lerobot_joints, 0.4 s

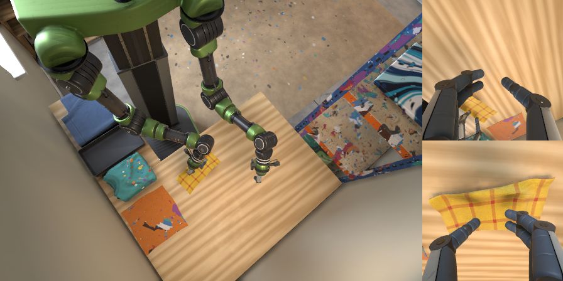R joints -46 10 85 -38 -107 -70, 432 40 58, 7 6 -100, -34 94 3, 43, tips 0 -30 145, 12 29 147, -12 29 147. L joints 13 12 103 26 -77 147, 598 268 187, 9 -4 -99, 91 -40 10, 30, tips 0 24 146, 12 -23 147, -12 -23 146. Torso joints 705. Base. Camera 661 -98 1399, -24 19 -95, 44 90 7
{"right_j1.pos": -46.4, "right_j2.pos": 10.3, "right_j3.pos": 85.5, "right_j4.pos": -38.2, "right_j5.pos": -107.2, "right_j6.pos": -69.5, "right_grip.pos": 34, "right_thumb_x.pos": 0.0, "right_thumb_y.pos": -30.5, "right_thumb_z.pos": 145.3, "right_index_x.pos": 11.5, "right_index_y.pos": 29.4, "right_index_z.pos": 146.6, "right_middle_x.pos": -11.5, "right_middle_y.pos": 29.4, "right_middle_z.pos": 147.0, "left_j1.pos": 12.6, "left_j2.pos": 12.0, "left_j3.pos": 103.1, "left_j4.pos": 26.4, "left_j5.pos": -76.8, "left_j6.pos": 146.5, "left_grip.pos": 24, "left_thumb_x.pos": 0.0, "left_thumb_y.pos": 23.9, "left_thumb_z.pos": 145.5, "left_index_x.pos": 11.5, "left_index_y.pos": -23.0, "left_index_z.pos": 146.5, "left_middle_x.pos": -11.5, "left_middle_y.pos": -23.1, "left_middle_z.pos": 146.5, "t1.pos": 704.5, "forward.pos": 0.0, "left.pos": 0.0, "turn_left.pos": 0.0}

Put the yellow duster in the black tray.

{"right_j1.pos": -45.9, "right_j2.pos": 13.0, "right_j3.pos": 77.8, "right_j4.pos": -37.4, "right_j5.pos": -106.1, "right_j6.pos": -68.2, "right_grip.pos": 34, "right_thumb_x.pos": 0.0, "right_thumb_y.pos": -30.8, "right_thumb_z.pos": 145.2, "right_index_x.pos": 11.5, "right_index_y.pos": 29.9, "right_index_z.pos": 146.5, "right_middle_x.pos": -11.5, "right_middle_y.pos": 29.9, "right_middle_z.pos": 147.0, "left_j1.pos": 12.6, "left_j2.pos": 12.0, "left_j3.pos": 103.1, "left_j4.pos": 26.4, "left_j5.pos": -76.8, "left_j6.pos": 146.5, "left_grip.pos": 23, "left_thumb_x.pos": 0.0, "left_thumb_y.pos": 24.1, "left_thumb_z.pos": 145.5, "left_index_x.pos": 11.5, "left_index_y.pos": -23.1, "left_index_z.pos": 146.5, "left_middle_x.pos": -11.5, "left_middle_y.pos": -23.2, "left_middle_z.pos": 146.4, "t1.pos": 704.5, "forward.pos": 0.1, "left.pos": 0.0, "turn_left.pos": 0.0}
